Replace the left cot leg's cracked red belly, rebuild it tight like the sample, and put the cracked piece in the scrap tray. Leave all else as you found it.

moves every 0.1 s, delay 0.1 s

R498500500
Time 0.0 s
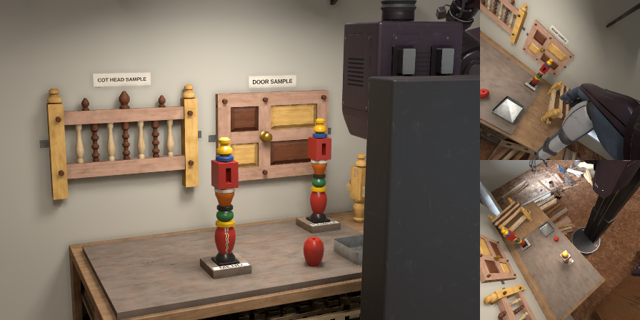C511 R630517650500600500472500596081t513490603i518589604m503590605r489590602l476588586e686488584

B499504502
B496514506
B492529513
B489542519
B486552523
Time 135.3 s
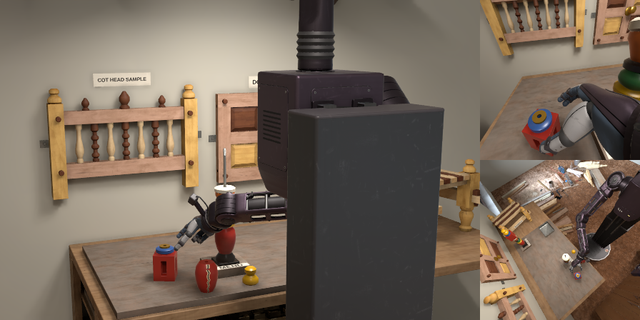C511 R461631638429570503504501600071t512497605i520581605m506581605r492534555l482533550e554587595

R477521500t500505501i499498500m500498500
R483515499t500503500i500497500m500497500
R492508499t500504500i500498500m500498500
R497503499t500500499i500499500
Rt500504500i500497500m500497500
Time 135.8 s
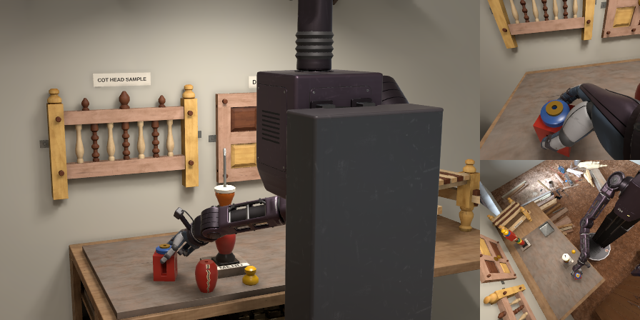C511 R454638638429570502504500600062t512503605i520577605m505577605r492534555l482533550e544587591

R500499499t500504500i500494500m500494500
Rt500511500i500488500m500488500
Rt500504500i500499500m500498500
Rt501509500i500499500m500499499r500500498l500500498
Rt501515499i499496500m500497499
Ri499494500m500494499r500500497l501500498
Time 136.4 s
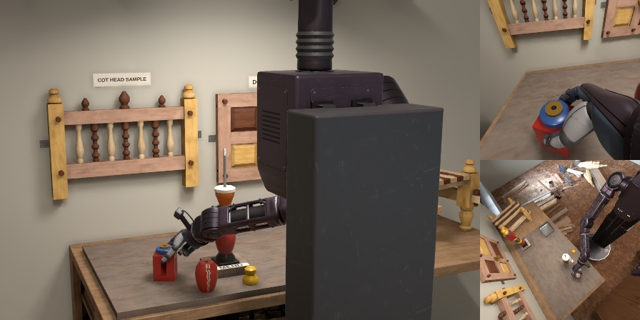C511 R454638638429570502504500600053t513507605i520573605m506573605r492534554l482533549e544587591

Rt501515499i499491500m500491499l501501498
Rr500500498
Rr500500498l500500498
Rt501515498r500500498l500500498
hold
Rr500501498l500500498
R500496499
R500489499
R500478499m499492499r500501499l500501499
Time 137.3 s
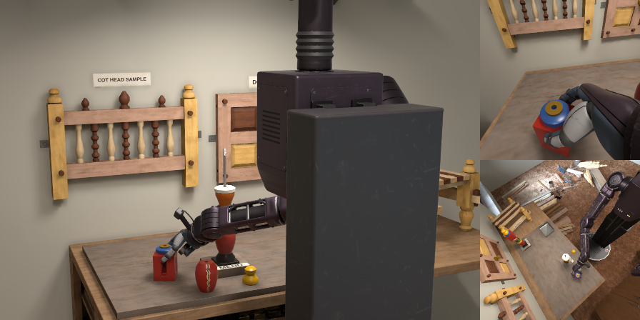C511 R454638638429570502504501600051t512508604i520572606m506572605r492534549l482533544e545587592

R500468499e511491514
R501458499501499500500e515487519
R505450499500497500500
R509446499500495500500r500501499l500501500
R514444498500494500500
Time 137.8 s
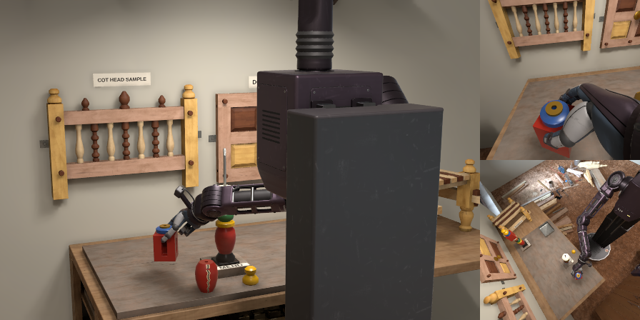C511 R455619639429571501502500600051t512508604i519572606m505572605r492535548l482534543e553581600

R517445498500493500500e526477523
R518446498500492500500e526473524
R518445499500492500500e525471522
R518445498500492500500e523471520
R518445499500492500500e522470517
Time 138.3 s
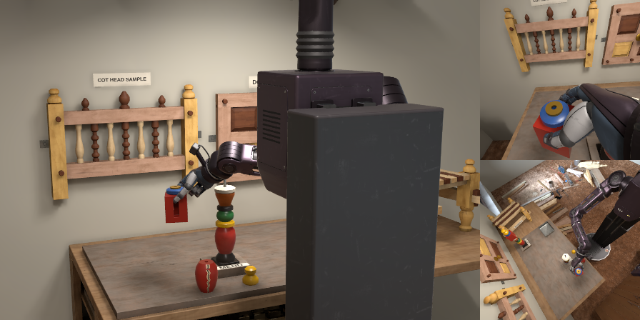C511 R464593638430571493490500600051t512508604i519572606m505572605r492536547l482535543e565569611

R518445499500492500500e521469516
R520445501500492500500e521467514
R522447503500492500500e523467512
R525450508500492500500e525467509
R528453513500492500500
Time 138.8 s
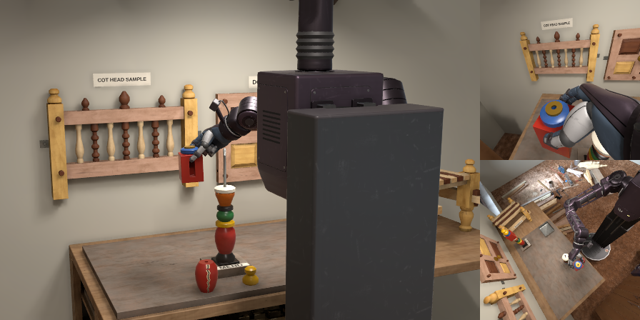C511 R474567639431571483477500597051t512508604i519572606m505572605r492536547l482535543e576554617

R530459519500492501500
R531465523500493501500
R529473522500494500500
R523480518500495500500
R517488513500496500500
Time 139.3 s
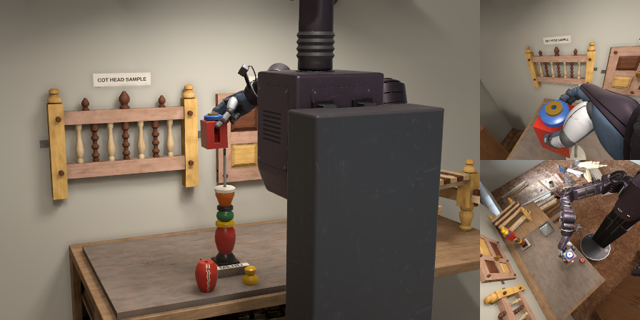C511 R489550649434571475465500594051t512508604i519572606m505572605r492536547l482535543e587544618

R511496509
R507505505501499500500
R503511501
R501510499
R499506498
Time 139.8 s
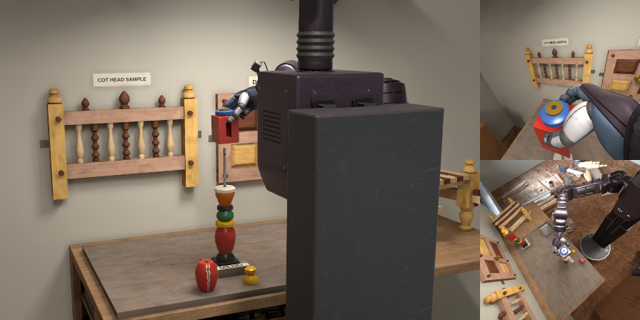C511 R493551653434571473462500593051t512508604i519572606m505572605r492536547l482535543e589545617

hold
Rt500516499
hold
hold
R499502498
